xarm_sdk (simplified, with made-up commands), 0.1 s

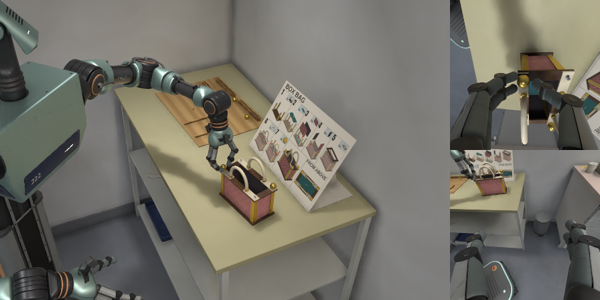R 411 -152 216, 50 71 -50, 82 -58 0, 126, tips 0 -75 146, 12 74 147, -12 74 147. L 433 445 140, 15 -9 -98, 57 82 2, 23, tips 0 20 145, 12 -19 146, -12 -20 146. Base. Camera 935 -774 1251, -30 73 -62, 92 39 1
right.set_servo_cartesian([411.0, -151.7, 216.5, -179.5, -60.0, 54.2])
right.set_gripper_position(850)
right.move_thumb(0.0, -74.9, 145.6)
right.move_index(11.5, 73.7, 146.7)
right.move_middle(-11.5, 73.7, 146.7)
left.set_servo_cartesian([433.0, 445.3, 140.3, 179.1, 10.0, 145.3])
left.set_gripper_position(152)
left.move_thumb(0.0, 20.0, 144.9)
left.move_index(11.5, -19.3, 146.4)
left.move_middle(-11.5, -19.9, 146.1)
base.move(0.0, 0.0, 0.0)

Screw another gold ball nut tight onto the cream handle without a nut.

right.set_servo_cartesian([411.6, -151.9, 216.2, -179.6, -59.9, 54.3])
right.move_index(11.5, 73.6, 146.8)
right.move_middle(-11.5, 73.6, 146.8)
left.set_servo_cartesian([432.4, 445.7, 141.4, 184.5, 10.2, 173.8])
left.set_gripper_position(157)
left.move_thumb(0.0, 20.6, 144.9)
left.move_index(11.5, -20.3, 146.4)
left.move_middle(-11.5, -20.0, 146.1)
base.move(0.0, 0.1, 0.0)
